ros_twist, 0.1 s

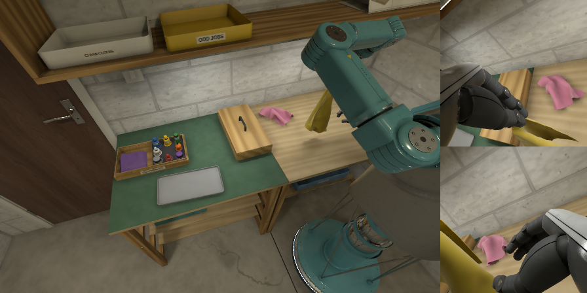R 446 -64 950, 22 91 -35, 97 -24 -1, 35, tips 15 22 124, 21 72 125, 4 72 126. L 485 47 1160, 4 -5 -100, -76 -64 0, 0, tips 14 -45 125, 22 -50 126, 3 -50 126. Base. Camera -122 677 1609, 65 -14 -75, -27 -96 -6

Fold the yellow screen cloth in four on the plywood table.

right_twist: {linear: {x: 0.077, y: 0.030, z: -0.013}, angular: {x: 0.31, y: -0.05, z: 0.41}}
right_gripper: {position: 0.029}
right_thumb: {thumb_x: 0.010, thumb_y: 0.072, thumb_z: -0.010}
right_index: {index_x: 0.000, index_y: -0.037, index_z: -0.010}
right_middle: {middle_x: 0.000, middle_y: -0.027, middle_z: -0.010}
left_twist: {linear: {x: 0.000, y: 0.000, z: 0.000}, angular: {x: 0.00, y: 0.00, z: 0.00}}
left_gripper: {position: 0.000}
left_thumb: {thumb_x: 0.000, thumb_y: 0.000, thumb_z: 0.000}
left_index: {index_x: 0.000, index_y: 0.000, index_z: 0.000}
left_middle: {middle_x: 0.000, middle_y: 0.000, middle_z: 0.000}
cmd_vel: {linear: {x: 0.000, y: 0.000}, angular: {z: 0.00}}
